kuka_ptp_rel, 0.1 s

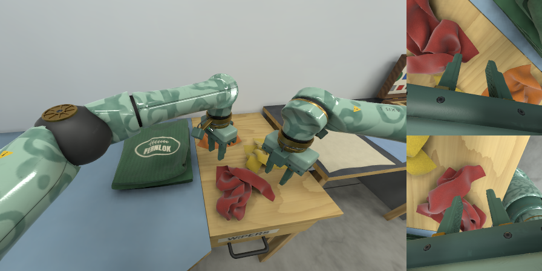R joints 105 62 -92 127 -123 110 93, 409 -259 936, -1 -1 -100, -90 -43 1, 38. L joints 105 -11 -93 59 128 -107 40, 522 -108 937, 1 -1 -100, 89 45 0, 38. Torso joints 254. Base. Head -9 40. Camera 186 -13 1298, 76 -12 -64, -15 -99 0

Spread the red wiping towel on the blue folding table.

R: PTP_REL {A1 -1.16, A2 0.37, A3 0.35, A4 0.61, A5 -0.98, A6 -0.44, A7 4.61}
L: PTP_REL {A1 -0.75, A2 -1.01, A3 -0.01, A4 -1.95, A5 -0.44, A6 0.31, A7 -0.77}
